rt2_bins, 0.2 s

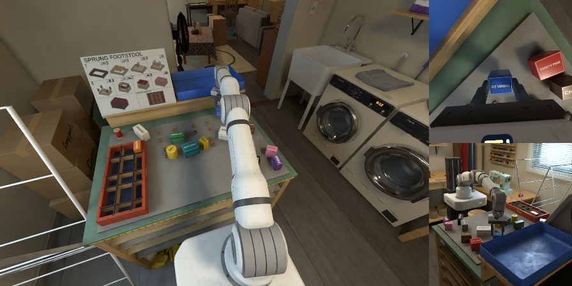R 813 -169 106, 7 -4 -100, -61 -80 -1, 50. Base. Camera 0 126 715, 65 -20 -73, -30 -95 0

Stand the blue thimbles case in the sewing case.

0 118 148 146 128 128 146 147 128 128 128
